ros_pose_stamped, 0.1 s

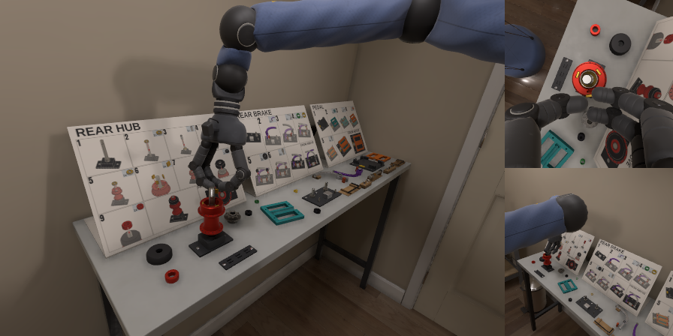R 822 -319 137, -4 24 -97, 100 -6 -6, 1, tips 0 -13 159, 15 13 161, -15 8 158. Base. Camera 548 162 421, 34 -86 -38, -92 -39 7
pose: {position: {x: 0.8222, y: -0.3195, z: 0.1367}, orientation: {x: -0.724, y: -0.678, z: -0.068, w: 0.104}}
gripper: {position: 0.0009}
thumb: {thumb_x: 0.0000, thumb_y: -0.0128, thumb_z: 0.1589}
index: {index_x: 0.0152, index_y: 0.0132, index_z: 0.1608}
middle: {middle_x: -0.0152, middle_y: 0.0082, middle_z: 0.1585}
base: {forward: 0.0000, left: 0.0000, turn_left: 0.000}

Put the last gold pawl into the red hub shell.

pose: {position: {x: 0.8231, y: -0.3164, z: 0.1320}, orientation: {x: -0.732, y: -0.670, z: -0.072, w: 0.102}}
gripper: {position: 0.0000}
thumb: {thumb_x: 0.0000, thumb_y: -0.0099, thumb_z: 0.1566}
index: {index_x: 0.0152, index_y: 0.0088, index_z: 0.1587}
middle: {middle_x: -0.0152, middle_y: 0.0080, middle_z: 0.1582}
